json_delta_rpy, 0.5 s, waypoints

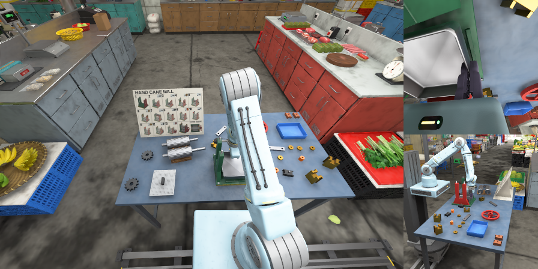R 505 15 55, 0 0 -100, 100 4 0, 3. Base. Head 0 49. Camera 18 184 779, 65 0 -76, 0 -100 0

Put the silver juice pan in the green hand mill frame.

{"arm": {"position": {"x": -0.9, "y": -0.3, "z": -17.5}, "rotation": {"roll": 0.5, "pitch": 0.5, "yaw": 0.0}, "grip": 0.00}, "base": {"forward": -0.1, "left": 0.0, "turn_left": 0.0}}
